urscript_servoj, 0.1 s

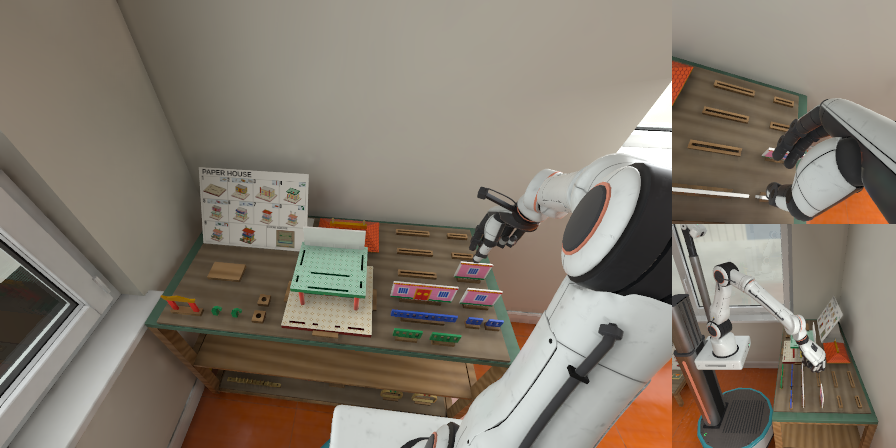R joints 25 18 106 5 41 -24, 600 -185 982, -19 21 -96, 92 -31 -25, 32, tips 21 40 176, 34 93 178, 9 93 178, -14 57 94, -30 55 85. Torso joints 545. Base. Camera 23 164 1615, 71 8 -70, 11 -99 0
servoj([0.4429, 0.3088, 1.8537, 0.0841, 0.7127, -0.4266])
rq_move(195)
set_thumb([0.021, 0.040, 0.176])
set_index([0.034, 0.093, 0.178])
set_middle([0.009, 0.093, 0.178])
set_ring([-0.014, 0.057, 0.094])
set_little([-0.030, 0.055, 0.085])
set_torso([0.545])
set_base([0.000, 0.000, 0.0000])

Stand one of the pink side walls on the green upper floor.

servoj([0.5353, 0.3492, 1.8968, 0.3854, 0.6665, -0.8231])
set_little([-0.030, 0.055, 0.084])
set_base([0.000, 0.000, -0.0003])
